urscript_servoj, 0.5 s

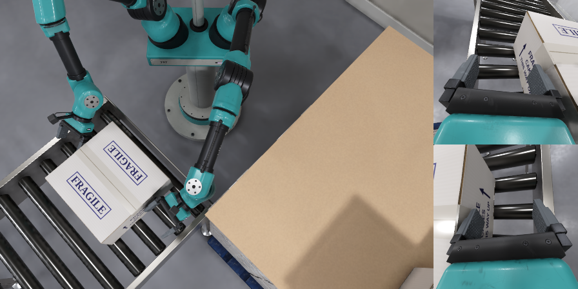R joints 20 24 125 -149 40 152, 626 -444 984, 69 -45 -57, -60 -80 -9, 93. L joints -15 72 37 63 33 91, 906 -114 990, 56 -79 -25, -81 -59 4, 94. Camera 1017 70 2102, -33 1 -94, 0 100 1
servoj([0.3557, 0.4267, 2.1843, -2.5920, 0.7037, 2.6508]) # right
rq_move(2) # right
servoj([-0.2596, 1.2524, 0.6496, 1.1009, 0.5830, 1.5896]) # left
rq_move(0) # left

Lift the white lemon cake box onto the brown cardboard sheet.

servoj([0.3227, 0.4383, 2.1881, -2.5563, 0.7225, 2.6378]) # right
rq_move(0) # right
servoj([-0.2773, 1.2204, 0.7341, 1.1709, 0.5454, 1.5147]) # left
